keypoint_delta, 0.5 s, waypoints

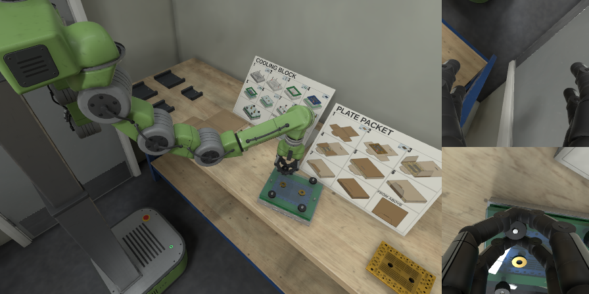R 251 761 635, 0 100 0, 95 0 -32, 0, tips 20 0 145, 18 6 146, -18 6 146, -18 -4 146. L -719 841 1044, 0 100 0, -100 0 1, 126, tips 18 74 147, 18 -74 147, -18 -74 147, -18 74 147. Base. Camera 832, 0 71 70, 100 0 0

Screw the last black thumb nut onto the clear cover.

R500499500490500493508500505t499485501i500510501m500509501r500489501 L500500500500500499500500499 B500500500
